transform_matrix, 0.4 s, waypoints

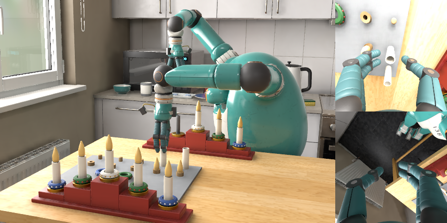R 299 -173 249, -1 -1 -100, -42 91 0, 34, tips 0 -26 146, 12 24 146, -12 25 147. L 424 338 80, 0 0 -100, -38 -93 0, 46, tips 0 32 146, 12 -31 147, -12 -31 147. Base. Camera 611 1651 467, -15 -97 -20, -99 15 1
right matrix: -0.908 -0.418 -0.011 0.299 -0.418 0.908 -0.005 -0.173 0.012 0.000 -1.000 0.249; gripper: 0.034; thumb: 0.000 -0.026 0.146; index: 0.012 0.024 0.146; middle: -0.012 0.025 0.147
left matrix: 0.925 -0.379 0.004 0.424 -0.379 -0.925 0.001 0.338 0.004 -0.003 -1.000 0.080; gripper: 0.046; thumb: 0.000 0.032 0.146; index: 0.012 -0.031 0.147; middle: -0.012 -0.031 0.147
base: 0.000 0.000 0.000

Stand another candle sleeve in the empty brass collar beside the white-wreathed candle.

right index: 0.012 0.025 0.146; middle: -0.012 0.025 0.146
left matrix: 0.925 -0.379 0.004 0.424 -0.379 -0.925 0.001 0.338 0.004 -0.003 -1.000 0.066; gripper: 0.031; thumb: 0.000 0.024 0.146; index: 0.012 -0.022 0.147; middle: -0.012 -0.023 0.147
